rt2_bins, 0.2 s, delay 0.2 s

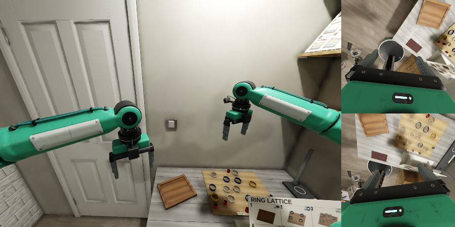R 468 -518 1309, 0 0 -100, 0 -100 0, 110. L 498 -63 1266, 0 0 -100, 0 -100 0, 110. Base. Camera 140 -43 1603, 85 -38 -35, -41 -91 0

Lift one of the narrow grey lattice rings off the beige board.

0 128 128 128 128 128 128 0 128 128 128 128 128 128 0 130 102 136
